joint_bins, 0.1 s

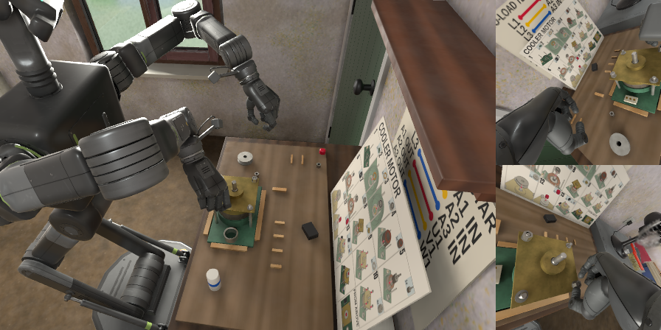R joints 119 6 -115 118 87 -93 141, 363 -47 103, -8 -10 -99, 80 -60 0, 10, tips 18 29 106, 18 64 108, 6 44 74, -10 41 66, -22 39 59. L joints 111 63 -102 117 86 -55 23, 455 207 164, 0 0 -100, -82 57 0, 9, tips 17 -30 106, 18 -64 108, 6 -43 74, -10 -40 66, -22 -39 60. Torso joints 289. Base. Camera 546 -530 744, -13 70 -70, 99 15 -3

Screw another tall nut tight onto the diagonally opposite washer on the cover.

130 139 124 141 105 145 99 25 128 128 128 128 128 128 128 128 128 128 128 128 128 128 128 128 128 128 128 128 128 128 24 128 128 128 128 128 128 128 128 128 128 128 128 128 128 128 128 128 128 128
